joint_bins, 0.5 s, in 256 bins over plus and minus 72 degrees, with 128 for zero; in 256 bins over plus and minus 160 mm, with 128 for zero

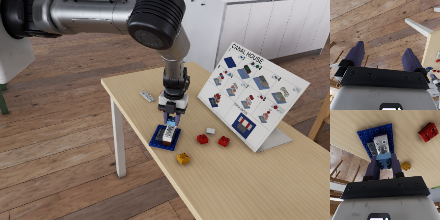R joints 67 124 -116 118 79 -44 8, 84 -610 88, 0 0 -100, -21 -98 0, 30. L joints 82 42 -74 106 85 -97 -113, 520 177 300, 7 -6 -100, 7 -100 7, 94. Torso joints 383. Base. Camera -675 -606 640, 83 3 -56, 6 -100 5

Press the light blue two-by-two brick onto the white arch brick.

130 128 124 128 124 130 130 0 128 128 128 128 128 128 128 255 128 128 128 128
